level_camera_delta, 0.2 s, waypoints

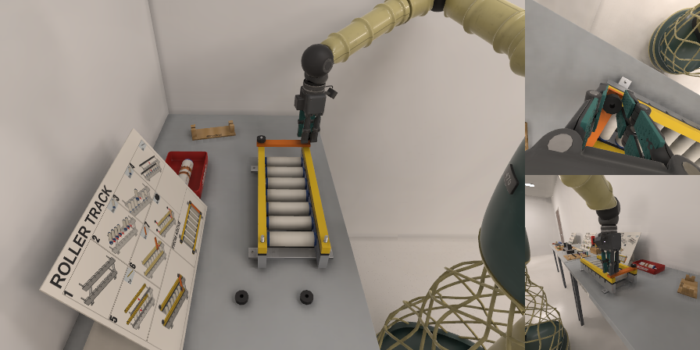R 151 541 870, -1 100 0, 20 0 -98, 26. Base. Camera 665, 1 63 77, 100 -2 0

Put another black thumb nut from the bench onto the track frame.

R500506501500502500474 B500500500
